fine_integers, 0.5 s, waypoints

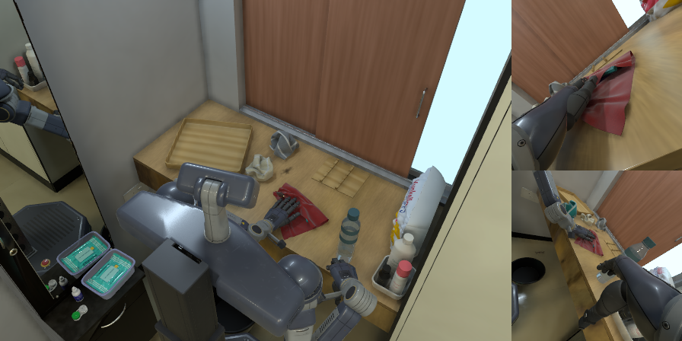R 293 -231 932, 15 15 -98, 71 67 21, 96, tips 15 -12 123, 21 105 125, 4 106 125, -13 107 122, -28 104 102. L 514 101 758, 47 0 -88, -88 -1 -47, 31, tips 56 -103 74, 27 -145 95, 5 -154 102, -18 -145 97, -40 -123 85. Base. Camera -453 -498 2235, 55 43 -72, 60 -80 -1
29311,-23063,93230,12033,27991,3026,9600,1501,-1215,12299,2100,10475,12455,362,10596,12522,-1281,10667,12151,-2812,10444,10218,51364,10111,75819,-19582,19379,-4831,3074,5603,-10349,7424,2706,-14467,9543,463,-15378,10178,-1767,-14489,9715,-3978,-12295,8513,0,0,0

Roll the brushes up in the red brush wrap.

29318,-23059,93232,12033,27991,3038,9600,1517,-1192,12348,2098,10585,12444,366,10616,12519,-1275,10625,12157,-2803,10465,10229,53326,10089,75726,-19583,19383,-4838,3013,5502,-10349,7424,2711,-14331,9678,464,-15369,10190,-1773,-14472,9740,-3953,-12231,8481,2,1,2
